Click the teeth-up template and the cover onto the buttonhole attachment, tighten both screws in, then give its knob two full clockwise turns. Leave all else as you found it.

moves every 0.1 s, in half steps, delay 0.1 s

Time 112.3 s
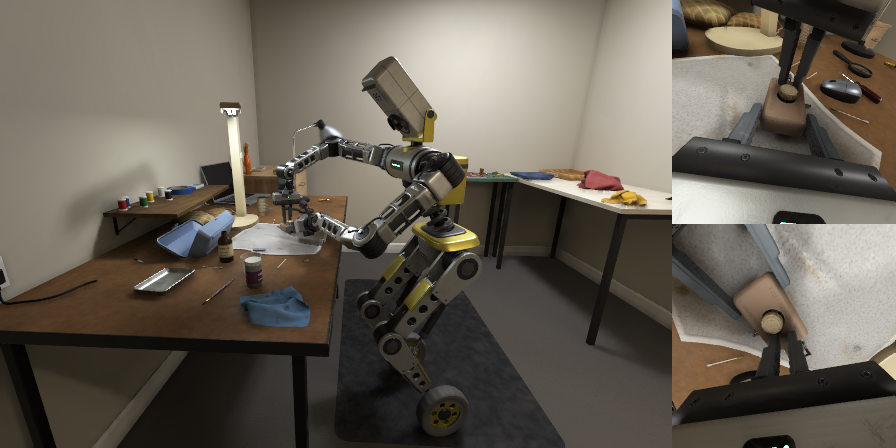C517 R446602593500600500408500461012e496522639 L455604581442534574579500561060e524584479

hold
hold
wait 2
R498500498500450500500
R494500496500400498500e496504494
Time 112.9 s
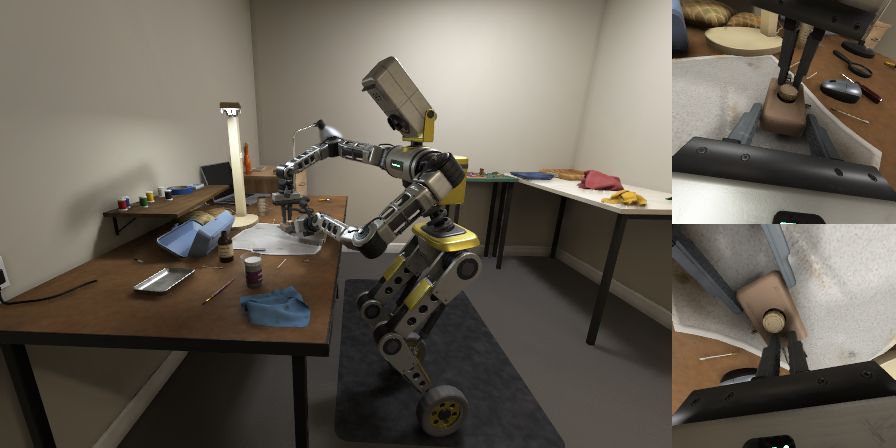C517 R446602593500600500410500457012e496522639 L455604581442534574579500561060e524584479

R494502496500384498500
R496502494500390500500
R498500496498430500500
R500500498500482500488
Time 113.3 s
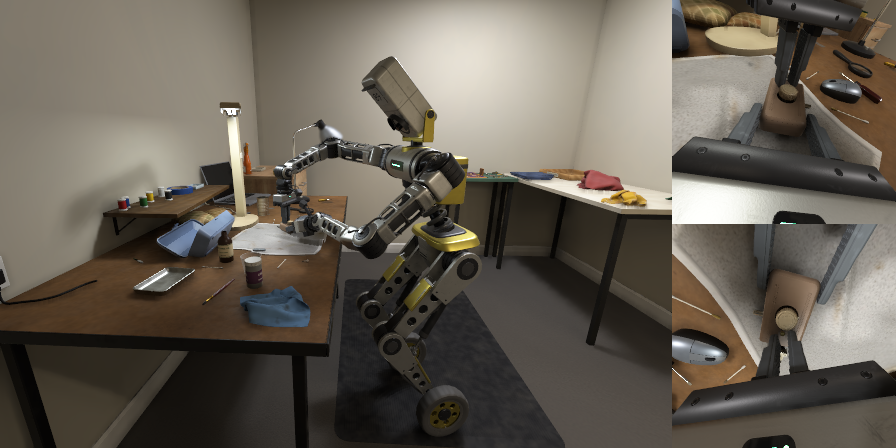C517 R445602592501600500466500406012e495524638 L455604581442534574579500561060e524584479

R502502502500546500500e502490500
R504500506500594500500
R506500506500616500500
R508502504502620500500
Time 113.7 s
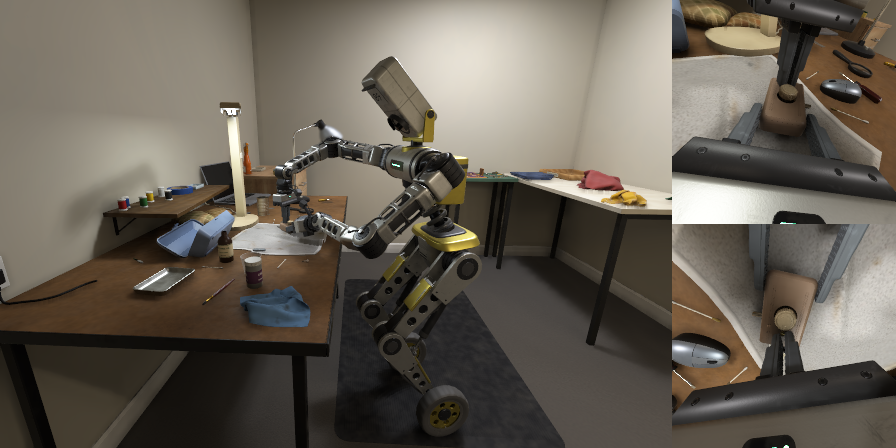C517 R445602592501600500444500417005e495523638 L455604581442534574579500561060e524584479

R508500502502618498500e502490500
R508500502500610498500e502488500
R504502500500570500500
R502500500500516500510
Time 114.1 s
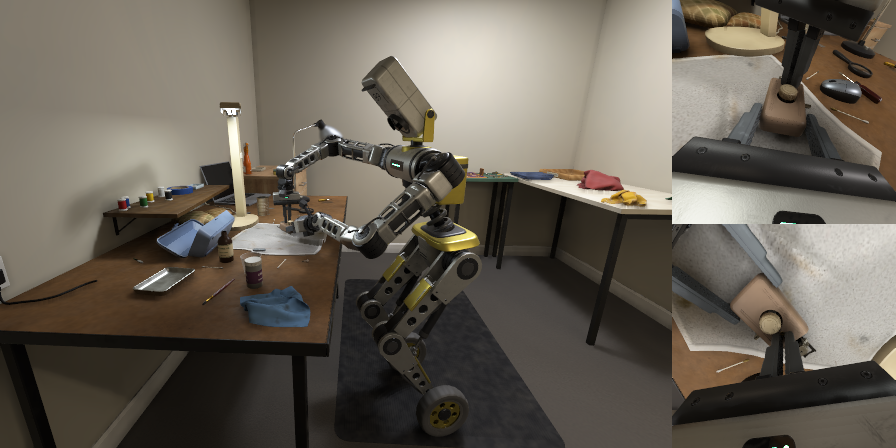C517 R447602593501600500401501489005e496521639 L455604581442534574579500561060e524583479

R498500498500454500507
R494502498500406500500
R492502498498386500500
R492500496498382500500e496508496
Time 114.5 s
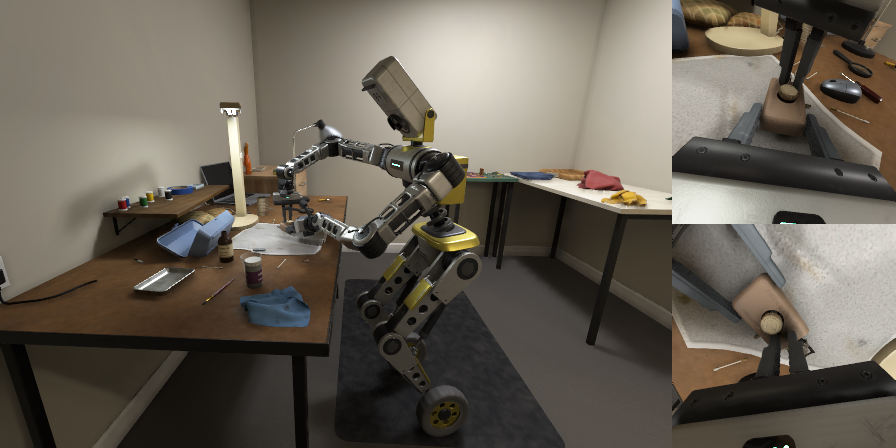C517 R447602593501600500406501465012e496522639 L455604581442534574579500561060e524584479

R494500494500380500500e496504494
R496500492500388500500
R498500496500430500500
R500502500500484500488
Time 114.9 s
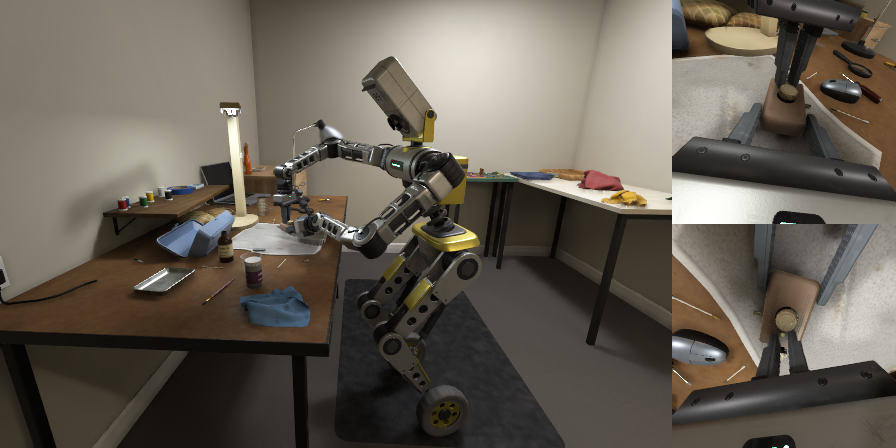C517 R445602591501600500466500406012e495524638 L455604581442534574579500561060e524584479

R502502504500546500500
R502500506500594500500e502488500
R504500506500616500500
R506500506500618500500
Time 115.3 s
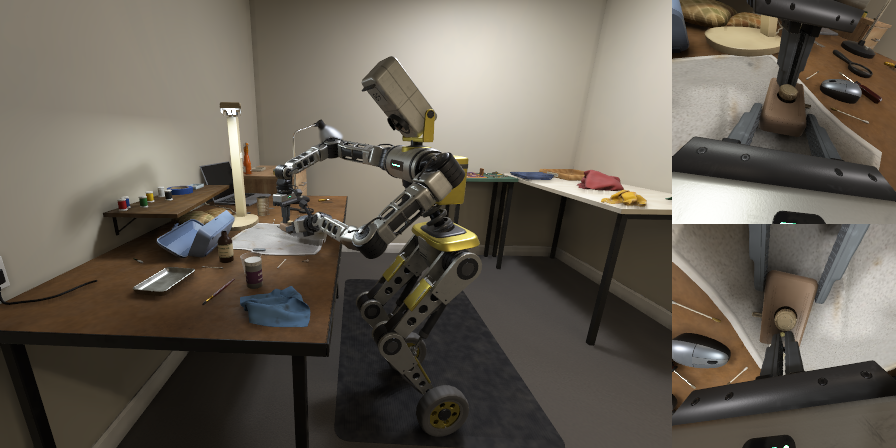C517 R446602592501600500444500417005e495523638 L455604581442534574579500561060e524584479

R508502504500618500500
R508500502502612500500
R504500500502570498500e500490496
R500502500500516498510
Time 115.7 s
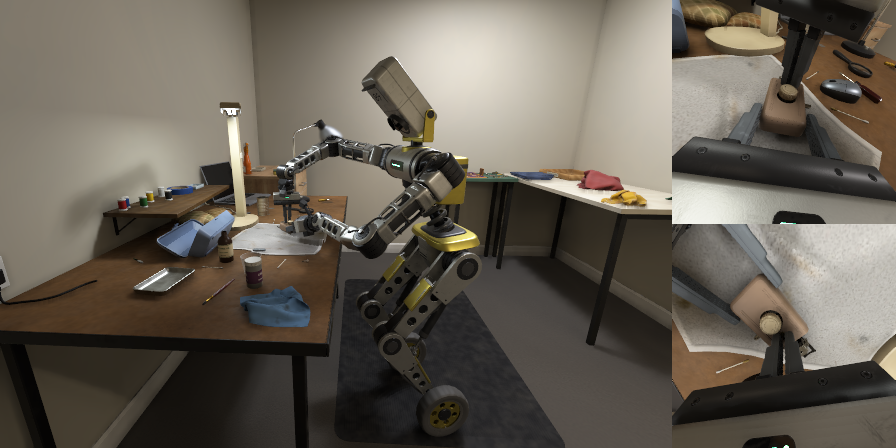C517 R447602593500600500401500490005e496522639 L455604581442534574579500561060e524584479

R498500500500454500507
R494500500498406500500
R492502496498386500500
R492500494500382500500e496504494
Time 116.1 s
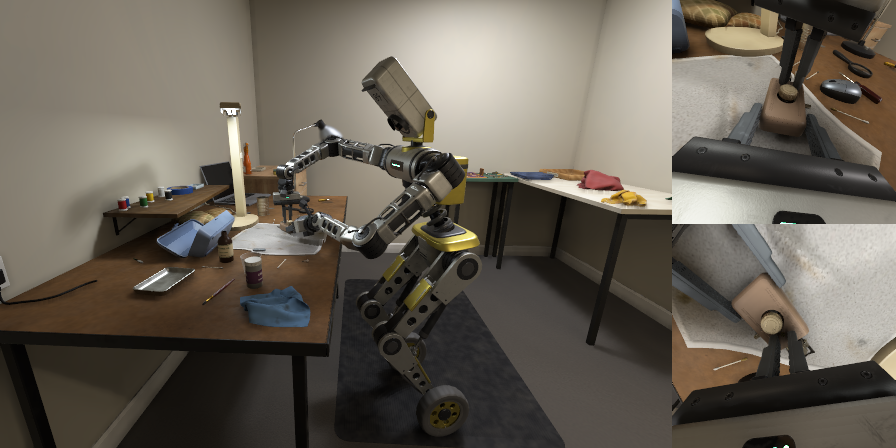C517 R447602593501600500406501465012e496522639 L455604581442534574579500561060e524584479

R496500494500380500500e496502494
R496500494500388500500
R498502496500430500500
R500500498500484500488
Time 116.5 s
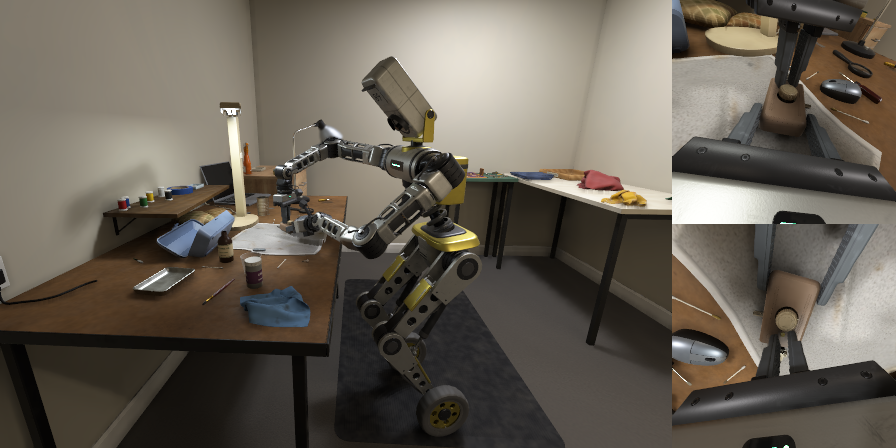C517 R445602592501600500466500406012e495524638 L455604581442534574579500561060e524584479

R502500502500546500500
R504502506500594500500e502492502
R506500506500614500500
R506500506500618500500
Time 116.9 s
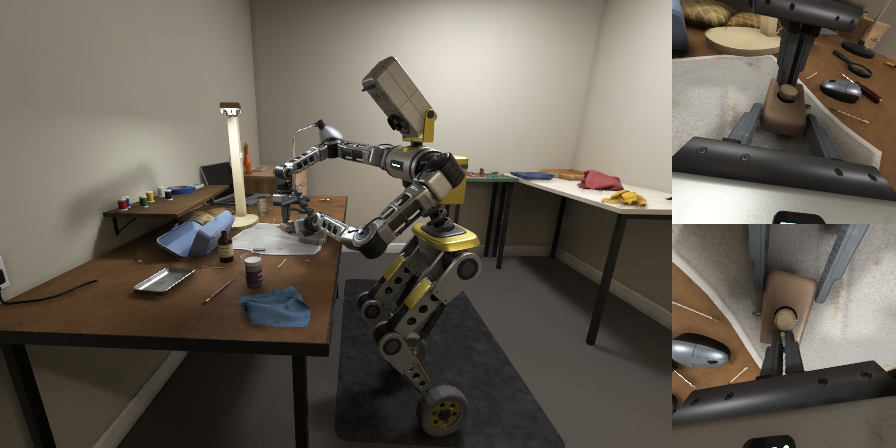C517 R446602592501600500444500417005e495523638 L455604581442534574579500561060e524584479

R508502504500620500500e504488502
R508500502500612500500
R504500500500570498500
R500502500500516498510
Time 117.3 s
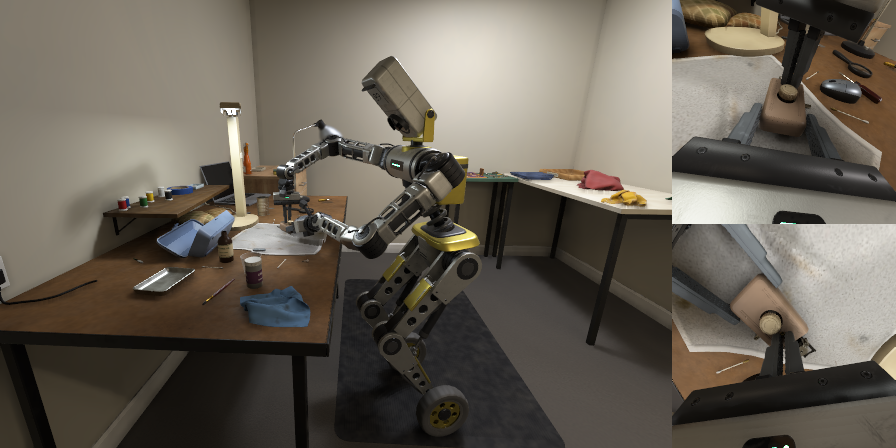C517 R447602593500600500401500490005e496521639 L455604581442534574579500561060e524584479

R496500500500454500507
R494500498500414500500
R496502500500434500500
hold
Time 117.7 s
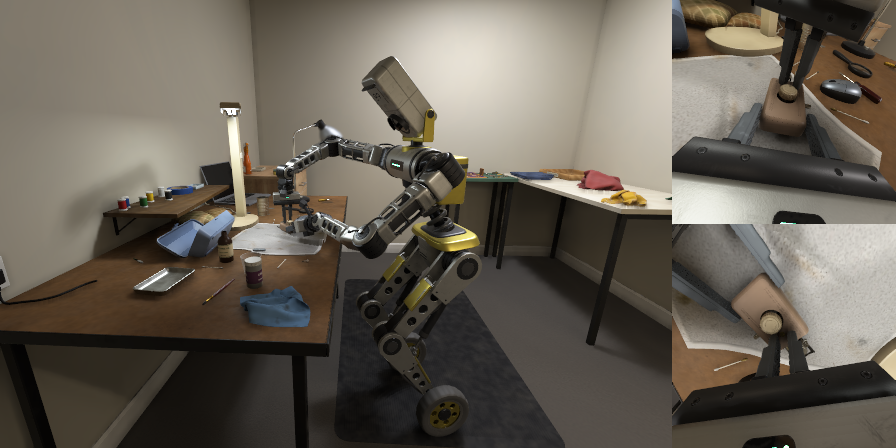C517 R447602593501600500405501467012e496522639 L455604581442534574579500561060e524584479

R500500500500496500500
hold
hold
hold
R498502498500452500500
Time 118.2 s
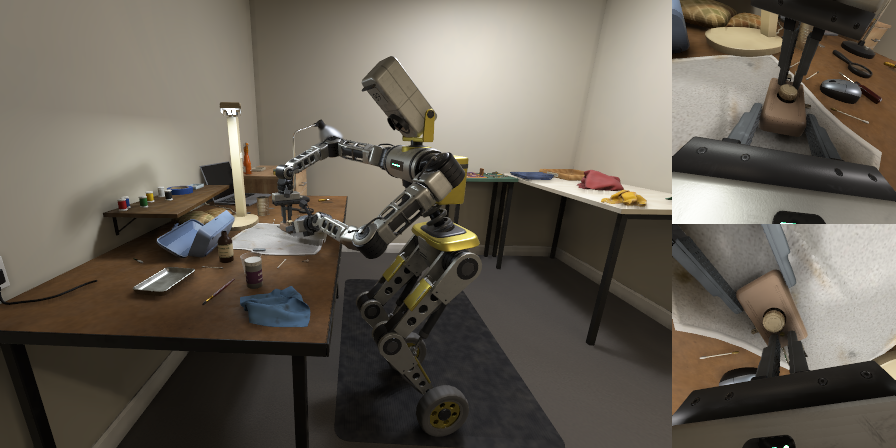C517 R446602593501600500410501457012e496523639 L455604581442534574579500561060e524584479

R496502496498402500500e496506496
R496500494498382500500
R496500492500388500500
R498500496500430500500
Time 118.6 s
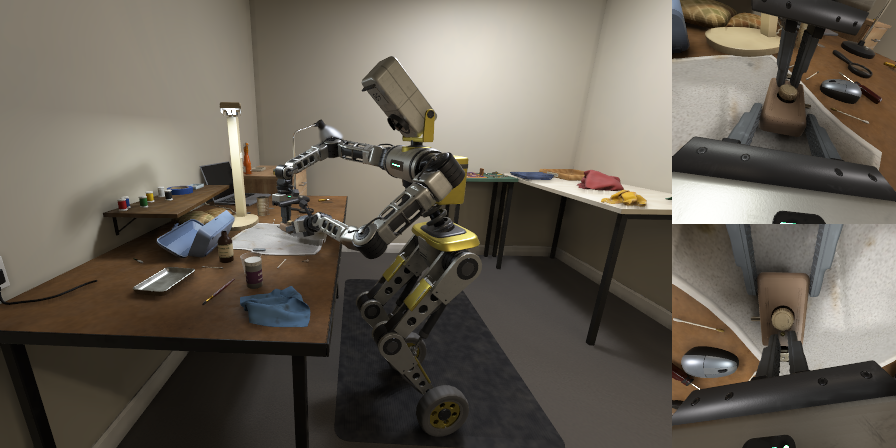C517 R446602592501600500448500415012e495524639 L455604581442534574579500561060e524584479

R500500498500484500488
R502500504500546500500e500490498
R502500506500594500500
R504500506500614500500
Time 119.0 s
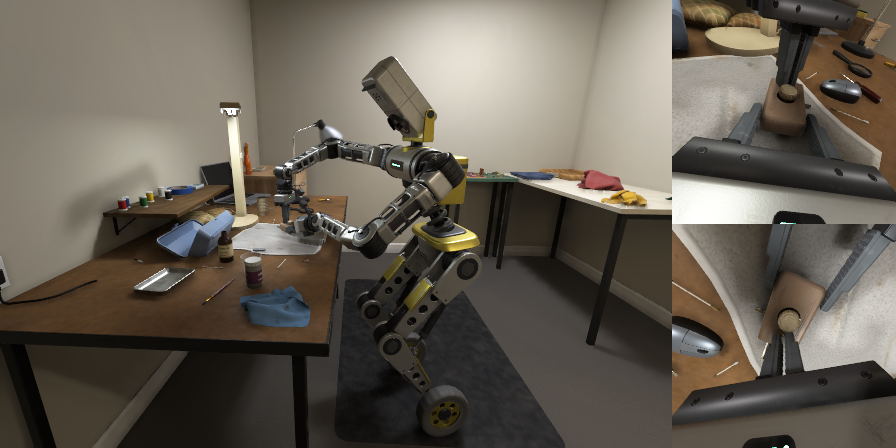C517 R446602592501600500462500407006e495524638 L455604581442534574579500561060e524584479

R506500506502618498500
R508500504502620498500
R508500502502612500500e502488500
R504500502500570500500e502490500
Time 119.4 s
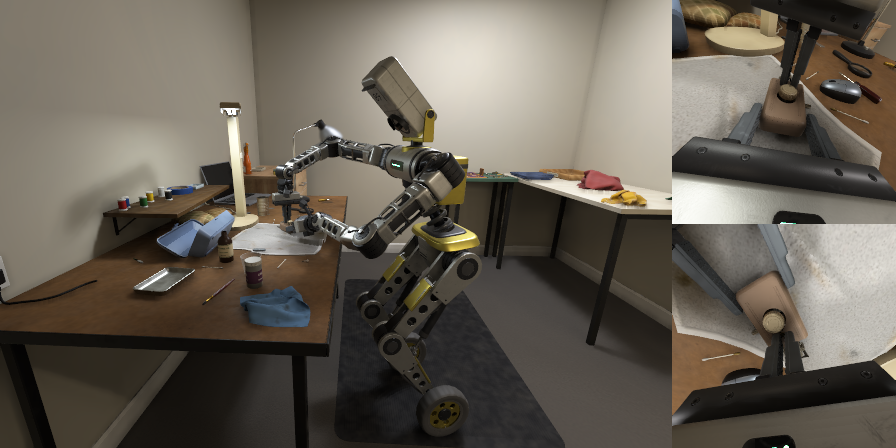C517 R447602593501600500405501470005e496522639 L455604581442534574579500561060e524584479

R500500500500516500510
R496500500500454500507
R494500498500406500500
R492502496498386500500
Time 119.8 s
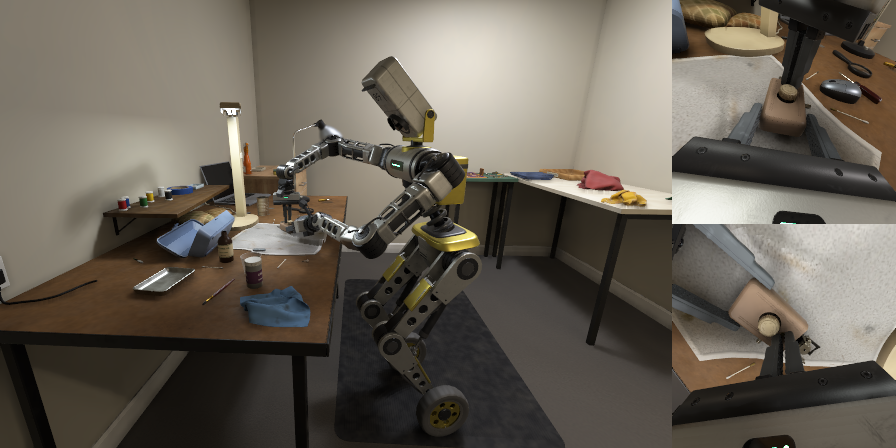C517 R447602593501600500401501485005e496522639 L455604581442534574579500561060e524584479

R494500496498382500500e496506496
R494500494500380500500
R496500492500388500500
R498502496498430500500
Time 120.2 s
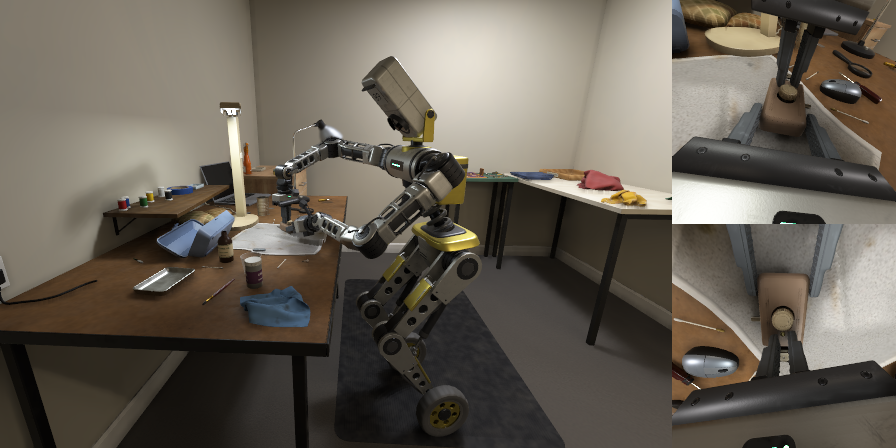C517 R446601592501600500448500414012e495523638 L455604581442534574579500561060e524584479

R500502500500484500488
R502500504500546500500e502490500
R504500506502594500500
R504500506502614500500
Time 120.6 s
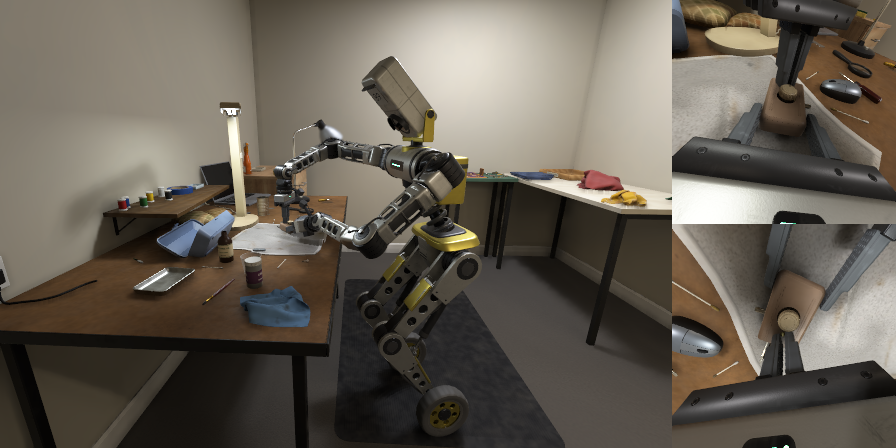C517 R445602592501600500462500407005e495524638 L455604581442534574579500561060e524584479

R506502506500618500500
R508502504500620500500
R508500502502612498500e502490500
R506500500502570498500e500488496
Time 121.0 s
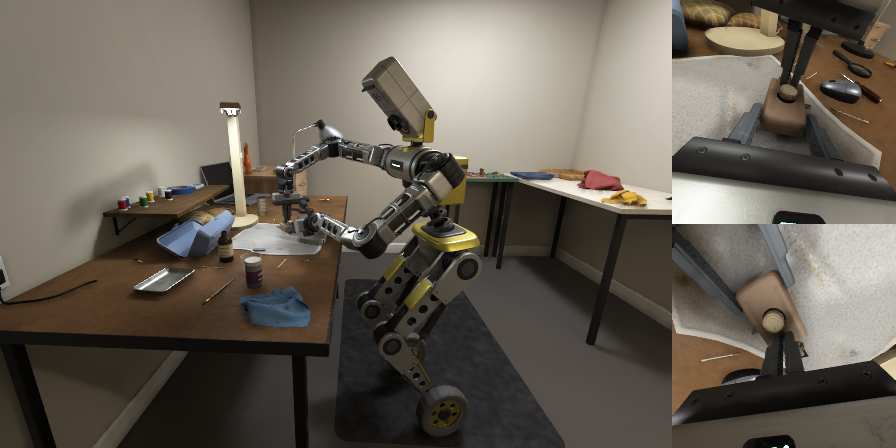C517 R447602593500600499405500470005e496523639 L455604581442534574579500561060e524584479

R502500500500516500510
R498500500498454500507
R492500498498406500500
R492502496500384500500
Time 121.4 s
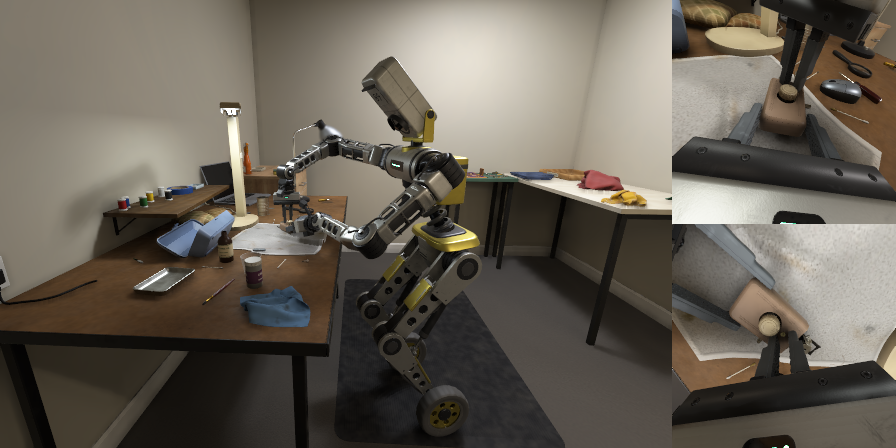C517 R447602593501600499401501485012e496522639 L455604581442534574579500561060e524584479

R492500496500382500500e494504492
R494500494500382500500e496502494
R496500494498388500500
R498502496498430500500
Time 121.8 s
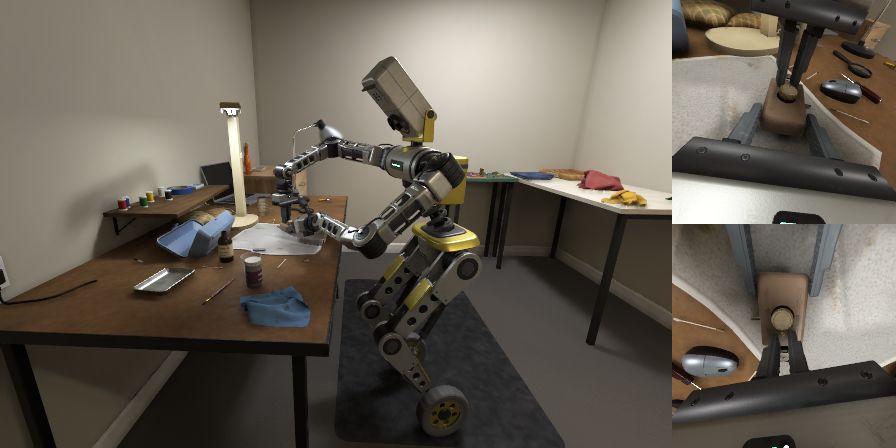C517 R445602592501600500448501415012e495523638 L455604581442534574579500561060e524584479

R500502500500484500488
R502500502502546500500
R504500506502594500500e502488500
R506500506500614500500
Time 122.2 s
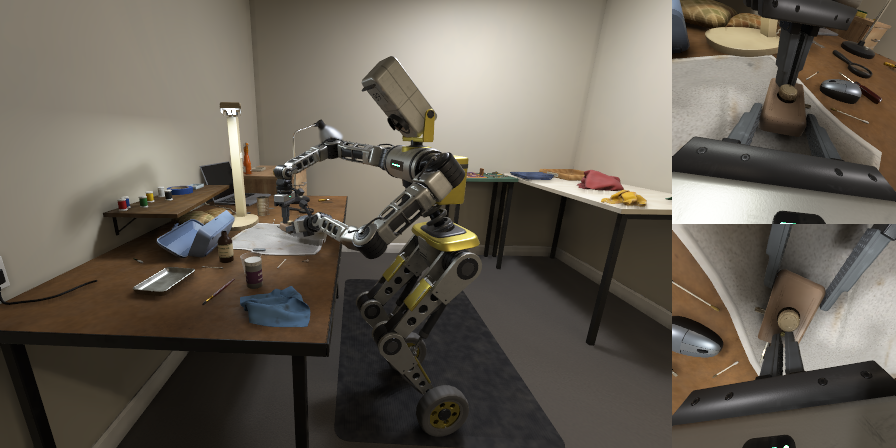C517 R445602592501600500462500407005e495524638 L455604581442534574579500561060e524584479

R506500506500618500500
R508500504500620500500
R508500502502612498500e502486498
R504500500500568498500e500488496
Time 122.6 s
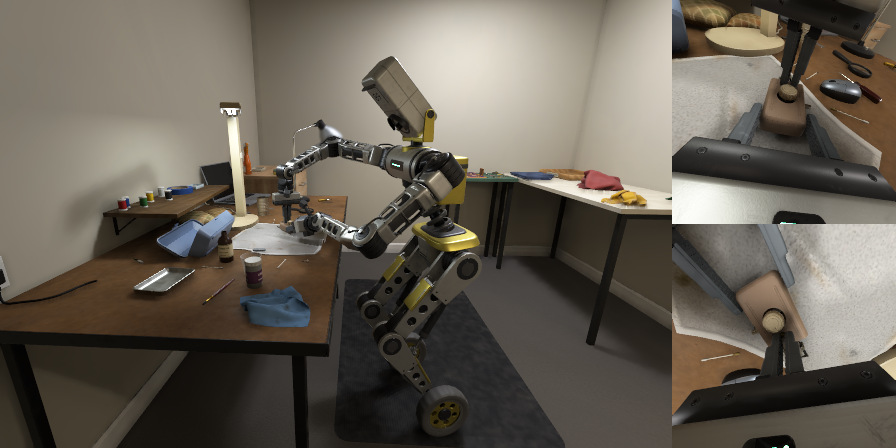C517 R447602593500600500405500470005e496522639 L455604581442534574579500561060e524584479

R500500500500516500510
R498500500500454500507
R494500498500414500500
R494502500500436500500
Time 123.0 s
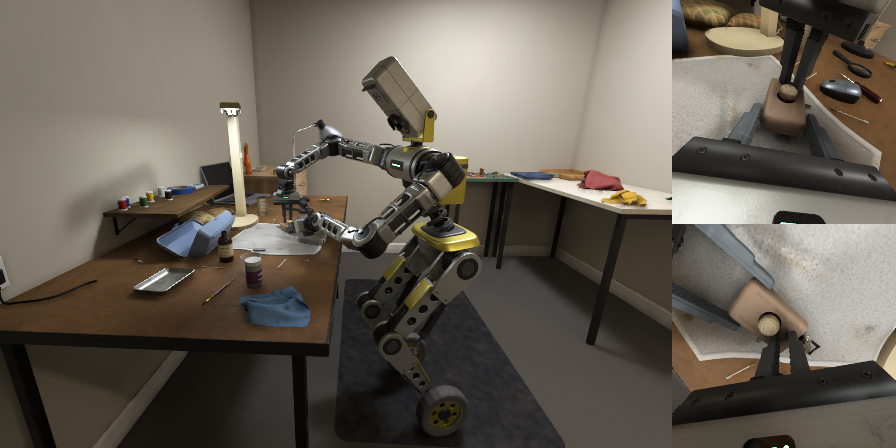C517 R447602593501600500401501485012e496521639 L455604581442534574579500561060e524584479

R498500500500476500500
hold
hold
hold
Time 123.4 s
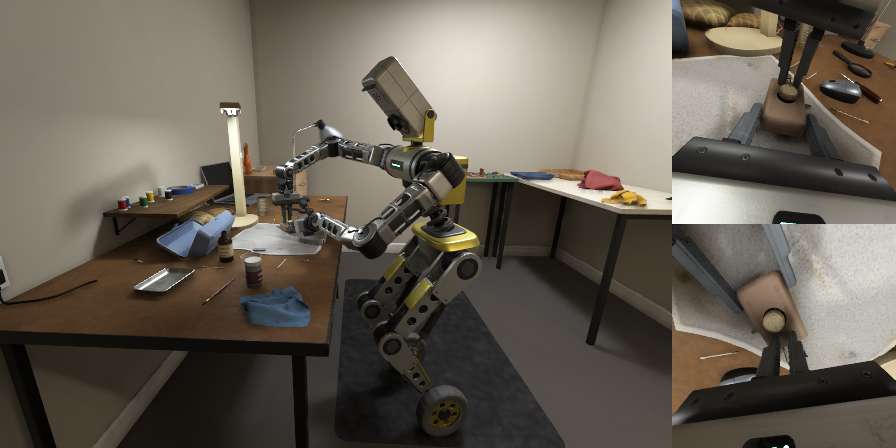C517 R446602593501600500410501457012e496522639 L455604581442534574579500561060e524584479

hold
R496502498498450500500
R494502496498400500500
R496500494500384500500e496502494
R498500492500390500500
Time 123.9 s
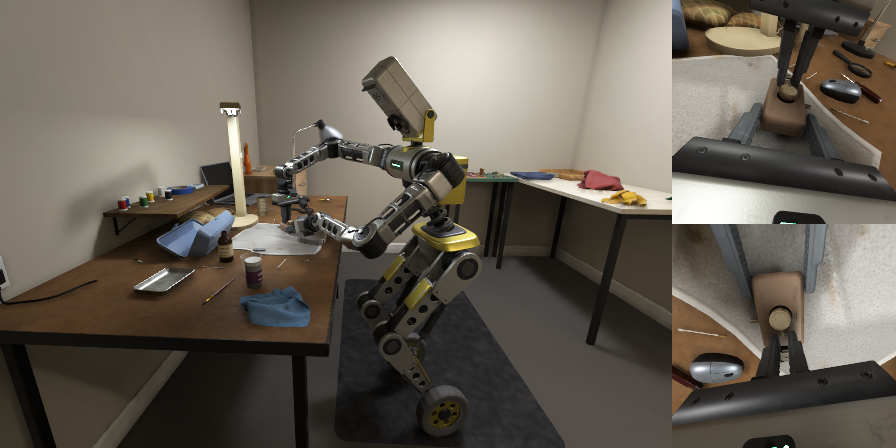C517 R446602592501600500439500421012e496524639 L455604581442534574579500561060e524584479

R498500494498430500500
R498502500500484500488
R500500504500546500500
R502500506500594500500
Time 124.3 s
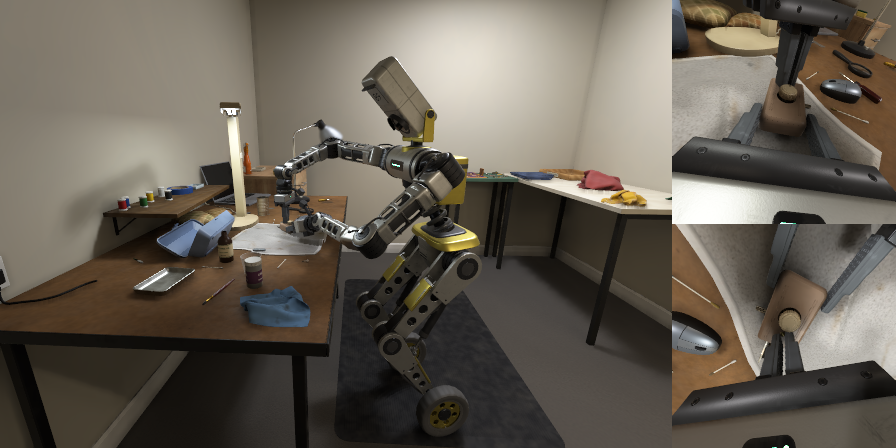C517 R445602591501600500470500405005e495524638 L455604581442534574579500561060e524584479

R504502506500614500500e504492504
R506500506502618500500
R508500504502620498500
R508500502500612498500e502488500
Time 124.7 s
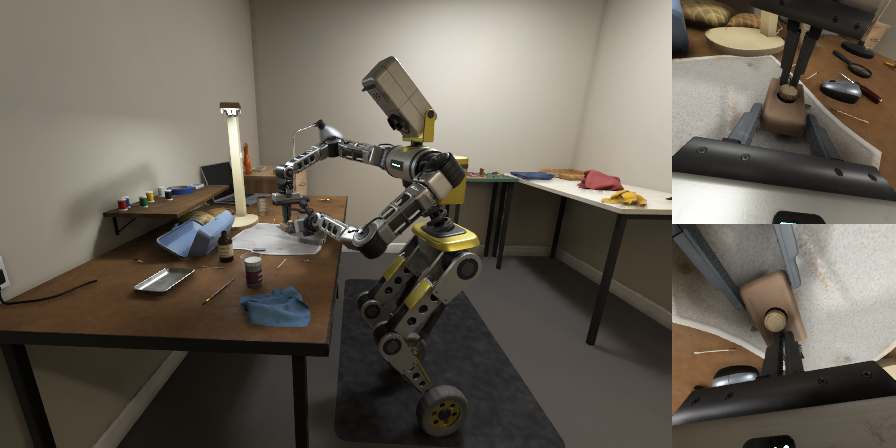C517 R446602593501600500409501459005e496523639 L455604581442534574579500561060e524584479

R504500502500570500500
R502500500502516500510
R498500500500454500507
R494500498500406500500
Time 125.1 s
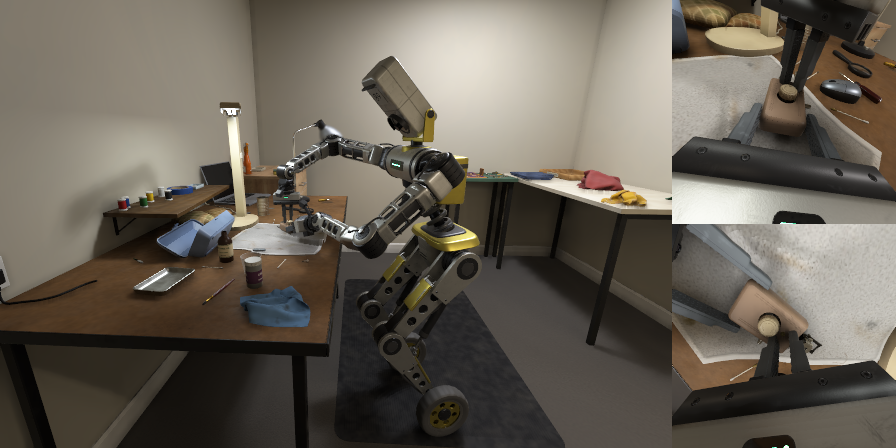C517 R447602593501600500400501494015e496521639 L455604581442534574579500561060e524584479

R492502498500384500500
R492500494498380500500
R494500494498382500500e496502494
R496502494498390500500
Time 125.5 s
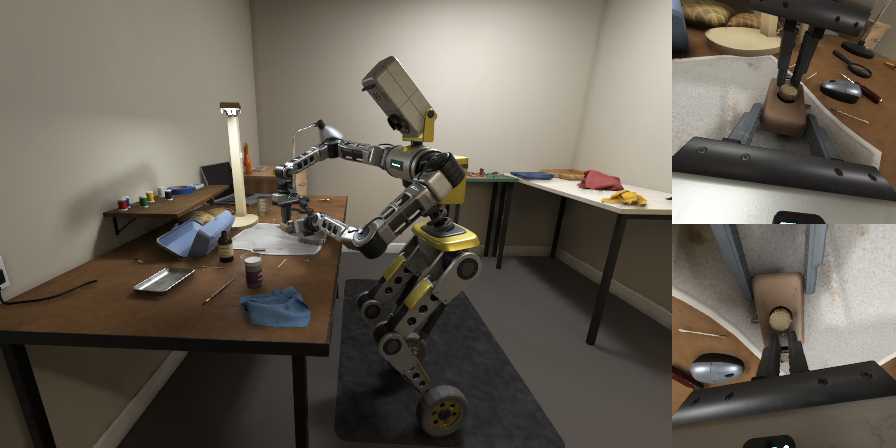C517 R446602592501600500439500421012e496524639 L455604581442534574579500561060e524584479

R498500494500430500500
R500500500500482500488
R502500502500546500500
R502502506500594500500
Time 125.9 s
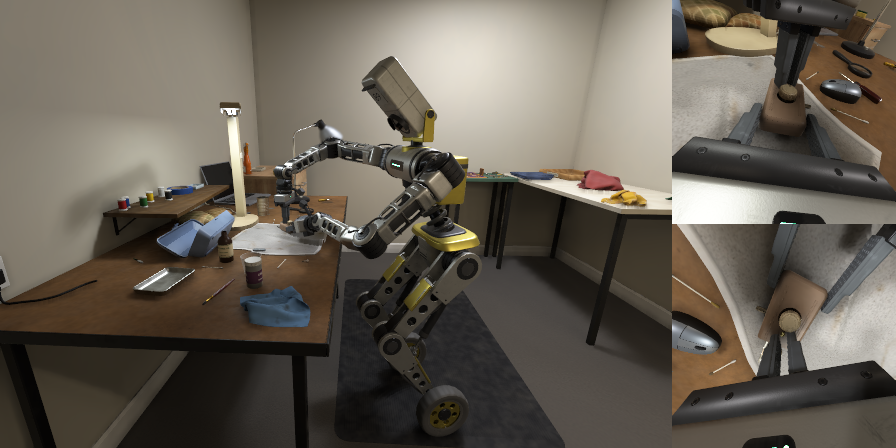C517 R445602591501600500470500404006e495524638 L455604581442534574579500561060e524584479

R504500506502614500500
R506500506502618500500e504486502
R506500504500620500500
R506500502500612500500
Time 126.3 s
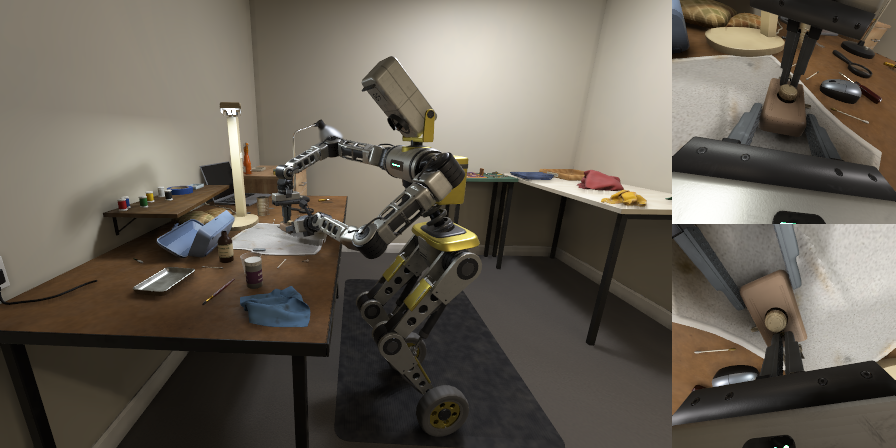C517 R447602593501600500409501459005e496523639 L455604581442534574579500561060e524584479

R504500502500570500500
R502500500500516500510
R496500500500454500507
R494502498500406500500e496502494
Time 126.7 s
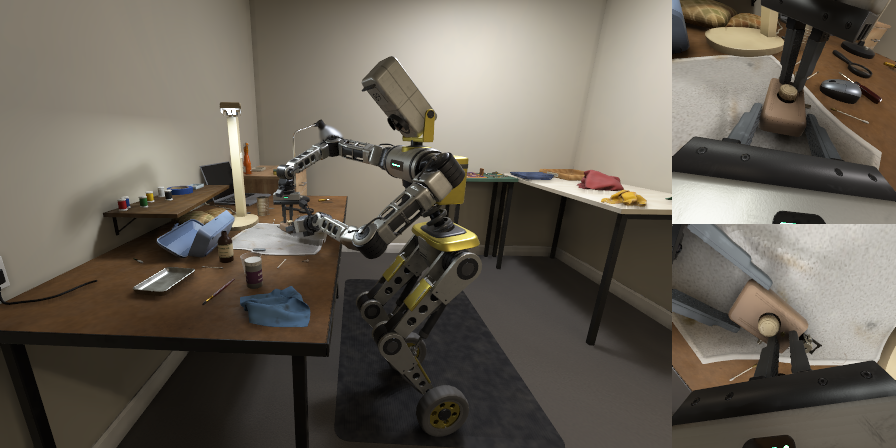C517 R447602593501600499400501493015e496522640 L455604581442534574579500561060e524584479

R494502496500386500500
R494500494500382500500
R494500496500380500500
R496500494498388500500
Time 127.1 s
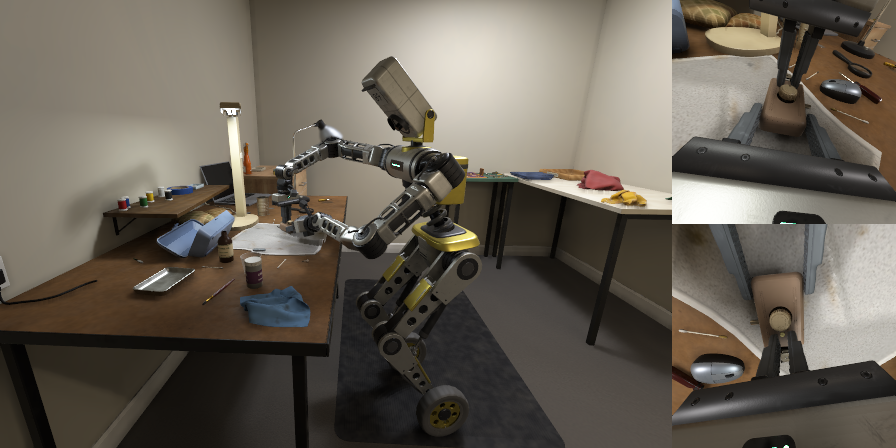C517 R446602592501600500439501421012e495523639 L455604581442534574579500561060e524584479

R498500496498430500500
R500502500500484500488
R502500504500546500500e500488498
R502500506502594500500
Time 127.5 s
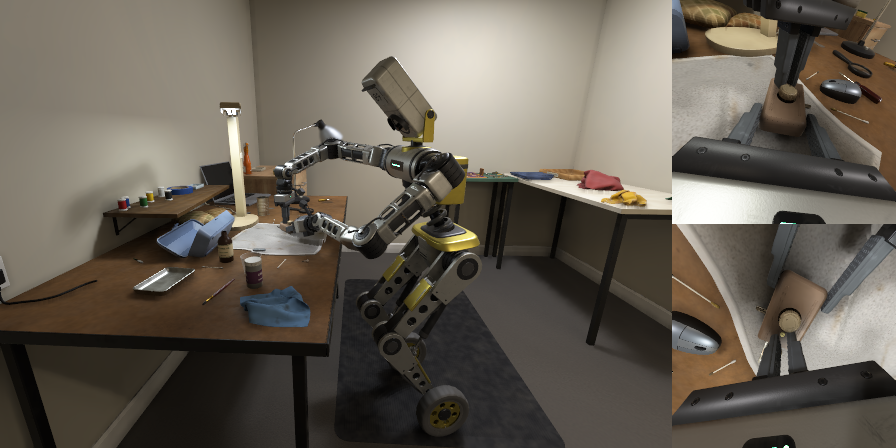C517 R445602591501600499470500405006e495525639 L455604581442534574579500561060e524584479

R504502506502616500500
R506500506502618500500
R508500504500618500500
R508500502500612500500e502488500
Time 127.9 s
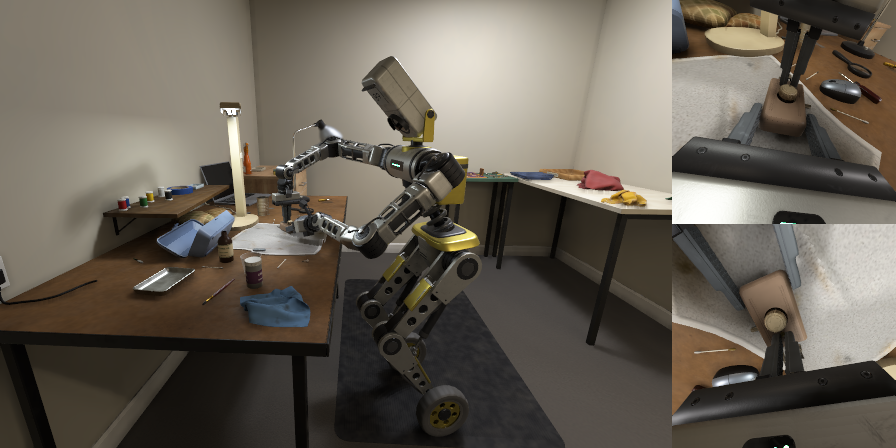C517 R446602593501600500409500459005e496523639 L455604581442534574579500561060e524584479

R504500502500570498500
R502500500500516498510
R498500500500454500507
R494500498500414500500
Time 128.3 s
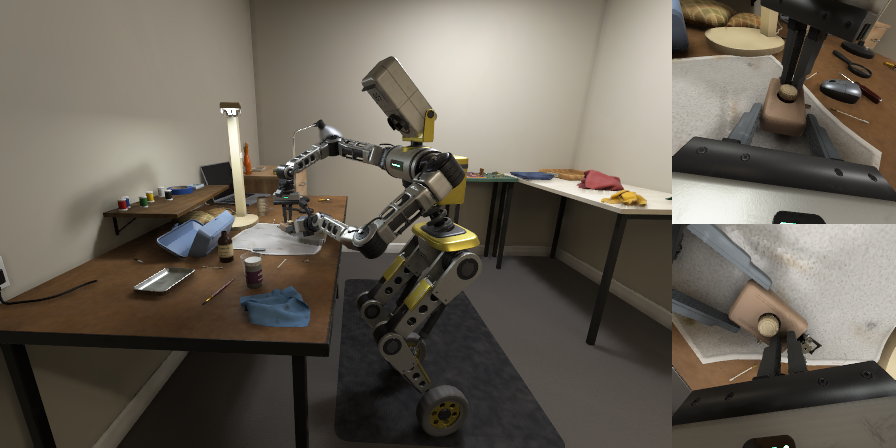C517 R447602593501600499400501493014e496521639 L455604581442534574579500561060e524584479

R494502498500436500500
R498500500500476500500
hold
hold
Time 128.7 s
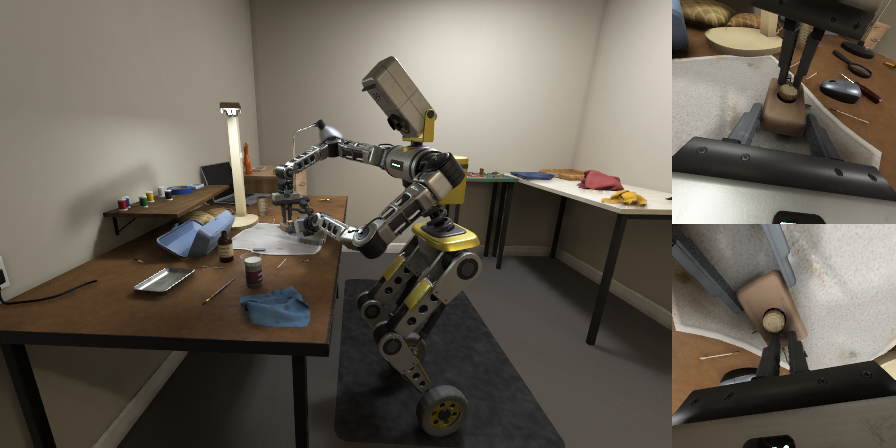C517 R446602593501600500410501457012e496523639 L455604581442534574579500561060e524584479

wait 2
R496500498500450500500
R494500496498400500500e496502494
R494502494498382500500
R496500492500390500500
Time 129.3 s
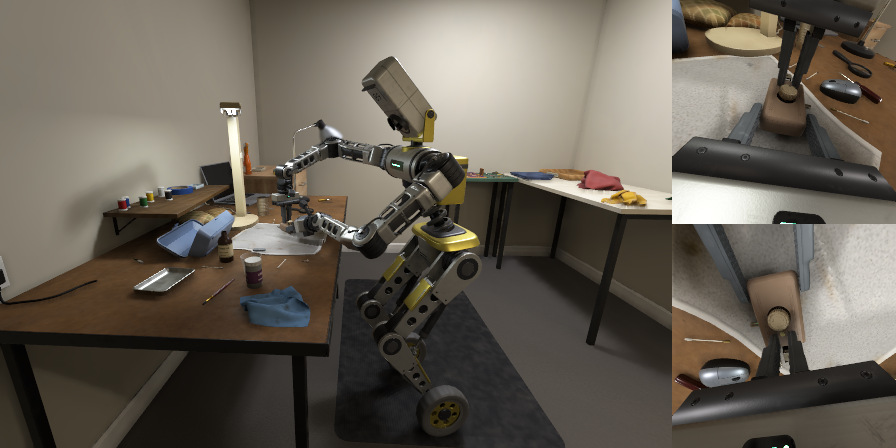C517 R446602592501600500431501428012e495523639 L455604581442534574579500561060e524584479

R498500496500432500500
R500500498500484500488
R502502504500546500500
R504502506500594500500
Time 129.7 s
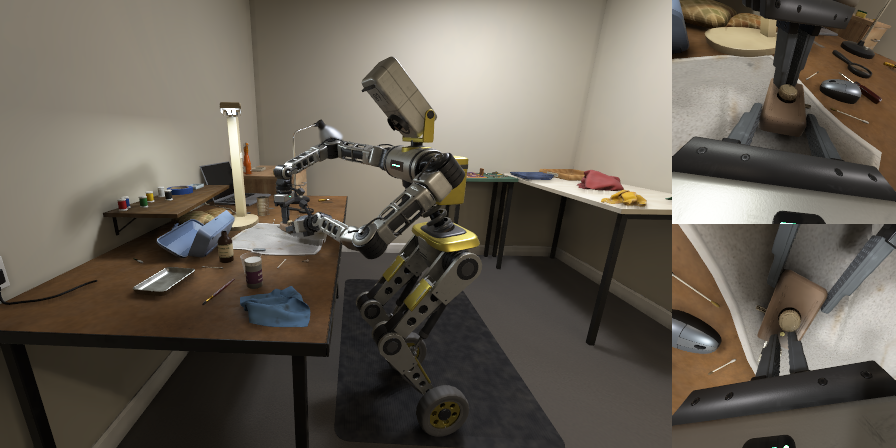C517 R445602591501600500474500403006e495524638 L455604581442534574579500561060e524584479

R506502506502614500500e504486502
R506502506502618500500
R508500504502620500500
R506500504500612500500
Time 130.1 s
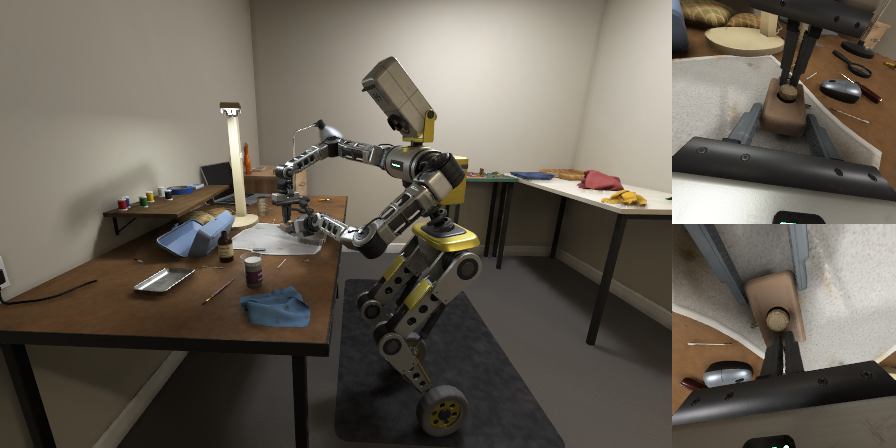C517 R446602593501600500414501449005e496522639 L455604581442534574579500561060e524584479

R504502500500570500500
R500502500500516500510
R496500498500454500507
R494500498498414500500e496504496
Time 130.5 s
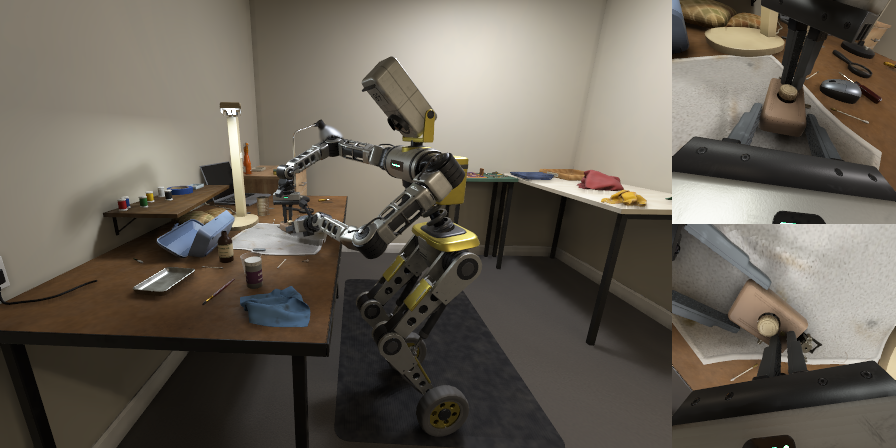C517 R447602593501600500400501498015e496522639 L455604581442534574579500561060e524584479

R496500498500434500500
R498500500500476500500
hold
hold
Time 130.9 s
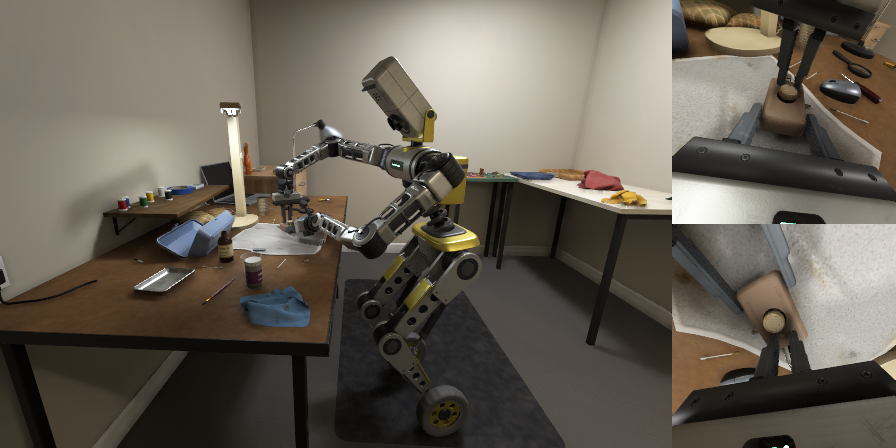C517 R446602593501600500410501457013e496522639 L455604581442534574579500561060e524584479

R500500500500500500500
hold
hold
L500502500498500500518
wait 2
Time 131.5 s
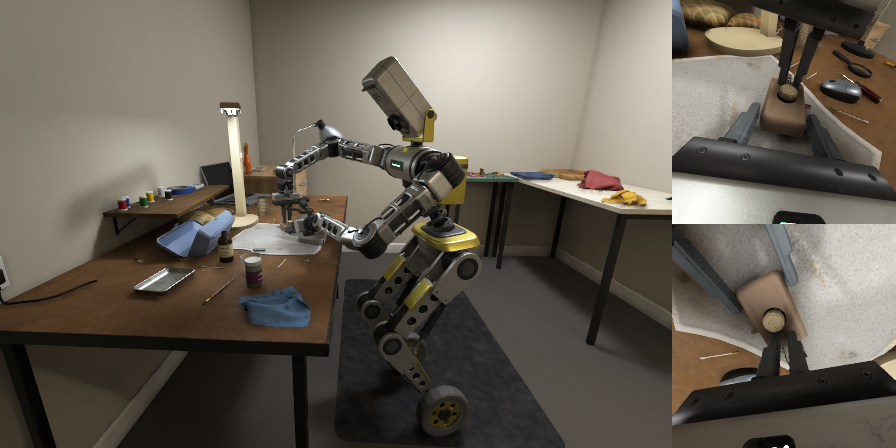C517 R446602593501600500410501457012e496522639 L455604581442534574579500561078e524584479

hold
L502496498
L504492496
R500498500 L506486488e510508490
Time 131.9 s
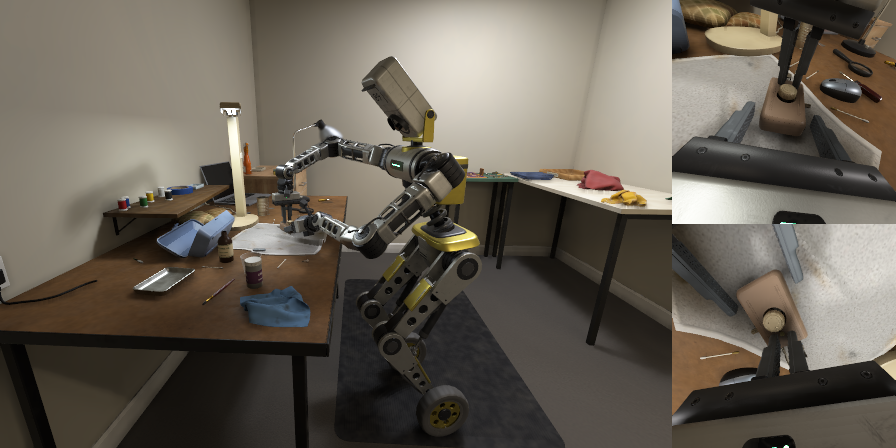C517 R446602593501600500410501457012e496522639 L455604581442535574579501561078e524584478

R500492500 L510476478e512508480
R502482496500502500500 L510470466500500498500
R504474488498508498500 L502464454498500498500
R508472472492516496508 L494460438496500498500
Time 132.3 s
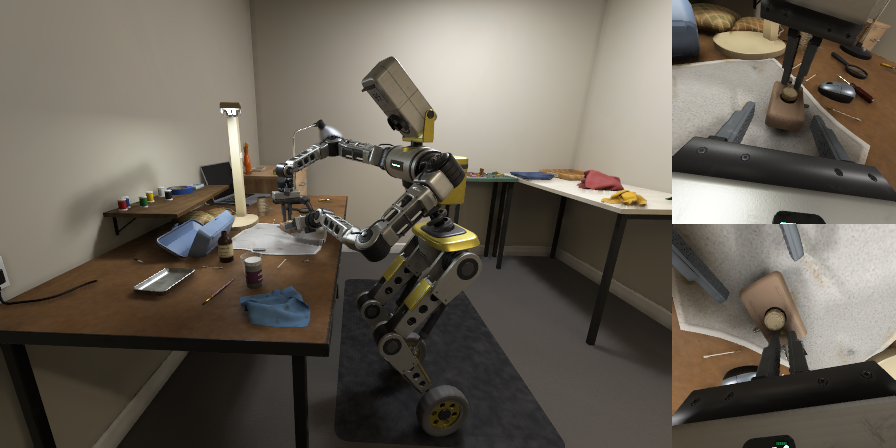C517 R447599592501600499409501458012e496522639 L457598575443535574579500561078e526584474

R514474450486528496500 L488460424494502496500
R522478428480542496500 L482462414494502496500
R530484408474554496500e498492494 L480464410494500494500
R534490396470562498500e498492494 L478466406494500494500
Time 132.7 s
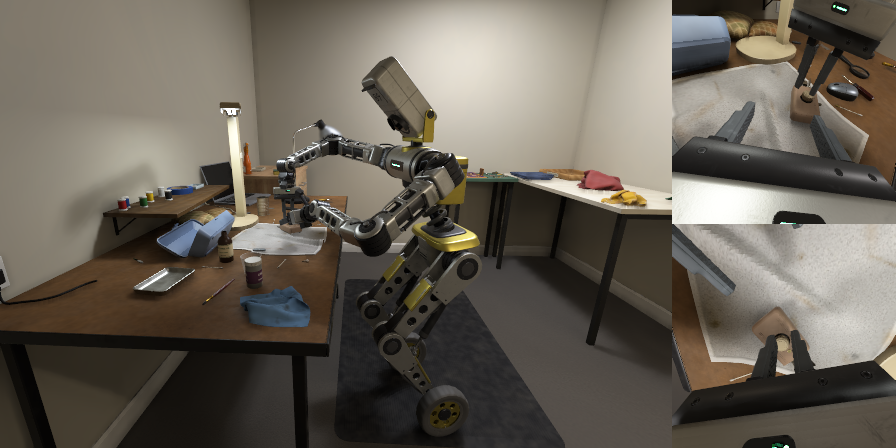C517 R450594580502599487402500483020e496520638 L454590558444540573579501561078e524574459

R534494390470564500500e496492490 L478468404494500494500
R532498394470562504500e494490484 L480472408494500496500e512430440
R530500404472558508500e492484478 L482476414494502496500e514440452
R526500412476554508500 L482480418494502496500
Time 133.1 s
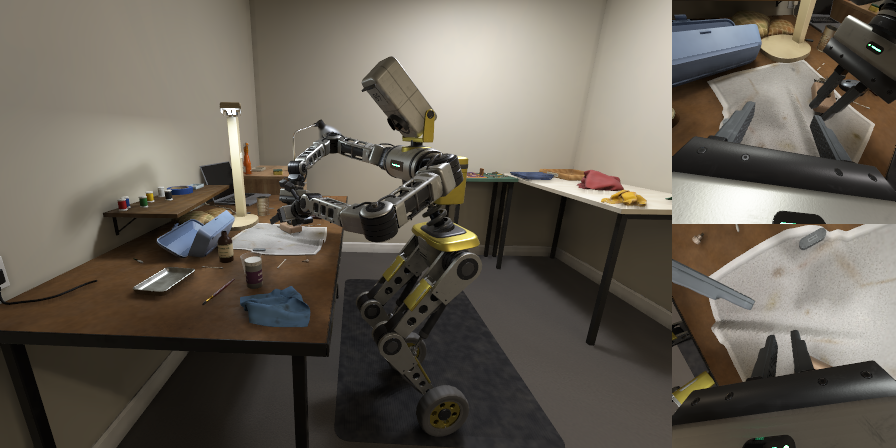C517 R457593557489594467404499529020e495518636 L449583538445545571579501561078e525559445

R524502420478550508500e482492458 L482486420494500494500
R524504424480546510500e478504452 L482486422496500494500
R524506426482546512500 L482486424496500496500
R524508422484548514500 L484492424494500496500
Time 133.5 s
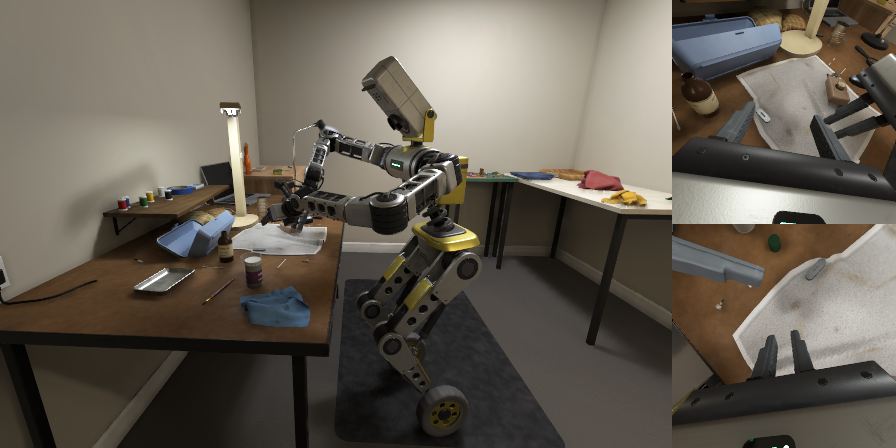C517 R463593539469587461421499561020e491516627 L445579520448550569580500560078e530552437

R524510418482550518500 L484496424494500496500
R524510414482552520500e472548386 L484496434496500496500
R524512412484554522500e483548358 L488498454496500498500
R524514416488552522500e497548354 L494500472
